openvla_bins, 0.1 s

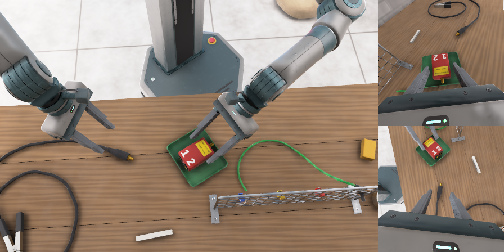R -224 29 833, 34 46 82, -31 88 -37, 59. L 41 62 924, -60 63 49, -54 -77 34, 78. Camera 922, -1 -39 -92

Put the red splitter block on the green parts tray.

128 128 128 128 128 128 117 133 119 117 128 128 128 155
